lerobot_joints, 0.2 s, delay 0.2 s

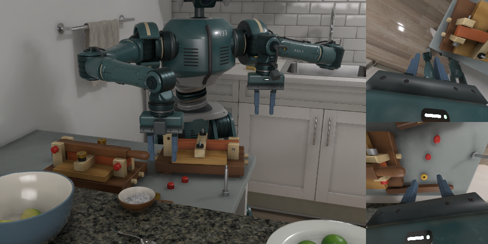R joints 87 43 -89 76 -91 89 -125, 550 -272 115, -1 1 -100, 37 93 0, 49. L joints 84 33 -76 112 89 -102 -124, 399 100 168, 1 0 -100, -37 -93 0, 35. Torso joints 404. Base. Camera 1537 -494 543, -91 26 -31, 27 96 -1
{"right_j1.pos": 87.3, "right_j2.pos": 42.5, "right_j3.pos": -88.6, "right_j4.pos": 76.4, "right_j5.pos": -91.3, "right_j6.pos": 89.2, "right_j7.pos": -124.6, "right_grip.pos": 44, "left_j1.pos": 84.0, "left_j2.pos": 33.4, "left_j3.pos": -76.3, "left_j4.pos": 112.3, "left_j5.pos": 88.9, "left_j6.pos": -101.6, "left_j7.pos": -123.6, "left_grip.pos": 32, "t1.pos": 404.4, "forward.pos": 0.0, "left.pos": 0.0, "turn_left.pos": 0.0}

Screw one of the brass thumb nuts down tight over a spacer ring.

{"right_j1.pos": 82.8, "right_j2.pos": 40.5, "right_j3.pos": -91.1, "right_j4.pos": 66.9, "right_j5.pos": -92.6, "right_j6.pos": 82.7, "right_j7.pos": -126.1, "right_grip.pos": 44, "left_j1.pos": 83.9, "left_j2.pos": 33.4, "left_j3.pos": -76.3, "left_j4.pos": 112.3, "left_j5.pos": 88.8, "left_j6.pos": -101.6, "left_j7.pos": -123.6, "left_grip.pos": 32, "t1.pos": 405.4, "forward.pos": 0.1, "left.pos": 0.1, "turn_left.pos": 0.0}
